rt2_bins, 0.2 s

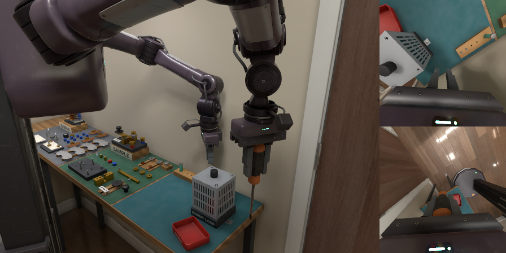R 431 -250 334, 0 0 -100, -100 -1 0, 29. L 490 142 159, 5 2 -100, 21 98 3, 18. Base. Camera 116 -721 647, 30 88 -36, 94 -33 -1

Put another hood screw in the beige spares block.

0 128 128 128 128 128 128 254 130 117 137 131 131 47 214 128 128 128
